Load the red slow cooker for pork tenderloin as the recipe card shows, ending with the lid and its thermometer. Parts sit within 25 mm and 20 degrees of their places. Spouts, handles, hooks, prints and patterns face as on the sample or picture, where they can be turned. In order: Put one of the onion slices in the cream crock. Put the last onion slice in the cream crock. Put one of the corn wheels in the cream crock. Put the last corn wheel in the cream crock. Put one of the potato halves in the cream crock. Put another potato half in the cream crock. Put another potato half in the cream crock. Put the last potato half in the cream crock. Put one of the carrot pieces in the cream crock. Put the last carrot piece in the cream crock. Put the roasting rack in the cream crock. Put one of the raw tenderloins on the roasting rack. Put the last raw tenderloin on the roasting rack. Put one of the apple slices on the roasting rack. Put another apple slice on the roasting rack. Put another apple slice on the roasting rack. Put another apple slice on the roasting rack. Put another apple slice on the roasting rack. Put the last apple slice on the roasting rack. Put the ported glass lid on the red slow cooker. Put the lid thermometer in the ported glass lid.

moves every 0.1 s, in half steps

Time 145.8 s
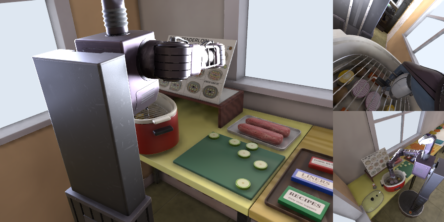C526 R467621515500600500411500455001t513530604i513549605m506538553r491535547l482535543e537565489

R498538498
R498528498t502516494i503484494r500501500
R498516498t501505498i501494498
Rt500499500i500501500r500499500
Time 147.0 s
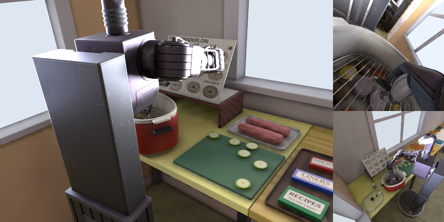C526 R467628515500600500411500455014t513520604i513559605m506536560r491533553l481533547e536569488

Rm500500502
hold
Rr500500501l501500501
Rl500500501
Rl500500501
Rl500500501
R500500498
hold
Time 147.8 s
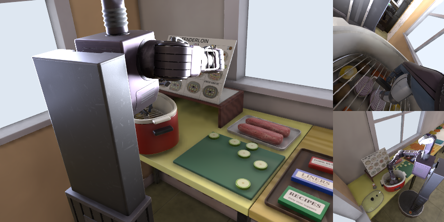C526 R467628515500600500411500455014t513520604i513559605m506536562r491533555l482533549e536569488

hold
hold
R502480500500502498500
R512460499500508498500
R538440495500524500500
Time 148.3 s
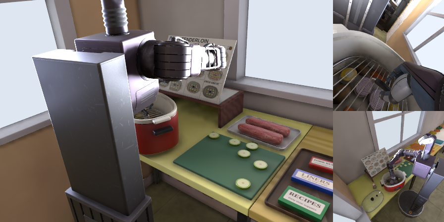C526 R468623515500600500409500458014t513520604i513559605m506536562r491533555l482533549e538567488

R566436494500540500500e579454458
R590442491500552500500e599448435
R601454489500560500500t500493500i500507500e595454424
R605466489500564500500t500484500i500516500e590462412
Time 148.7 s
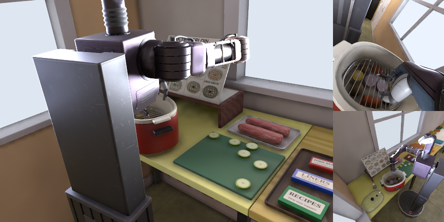C526 R486612513500600500400500493019t513517604i513562605m506536562r491533555l482533549e555558477

R606472491500564500500e581468405
R604478491498562500500e569472405
R604482491498564500500e558472404
R606488493500564500500
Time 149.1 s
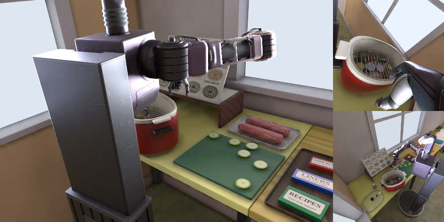C526 R508608511500600500407500537038t513505604i513574605m506536562r491533555l482533549e570552457

R606494493500564498500
R608500494500564498500
R610506496500564498500
R611514498500564500500
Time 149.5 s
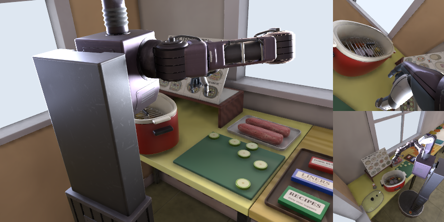C526 R530608510500600500431500572038t513504604i513574605m506536562r491533555l482533549e576550440

R613522498500564498500
R611528498500564498500e507504447
R611532498500564498500e504504455
R609532498500564500500
